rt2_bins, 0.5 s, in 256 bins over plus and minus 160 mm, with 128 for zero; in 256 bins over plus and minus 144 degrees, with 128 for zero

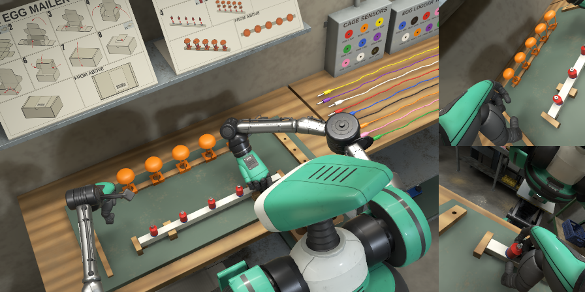R 502 -72 41, 0 -20 -98, -100 1 0, 15, tips 18 25 106, 18 68 108, 6 43 70, -10 40 62, -21 40 56. L 534 389 181, 0 1 -100, -90 44 0, 17, tips 17 -25 106, 17 -70 108, 6 -44 74, -10 -40 66, -21 -39 59. Base. Camera -423 447 1306, 65 -27 -71, -46 -88 -9

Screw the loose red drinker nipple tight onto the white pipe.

0 128 129 138 133 128 128 214 127 127 128 128 128 128 128 128 130 128 128 130 128 128 130 128 128 128 128 128 128 210 128 128 128 128 128 128 128 128 128 128 128 128 128 128 128 128 128 128
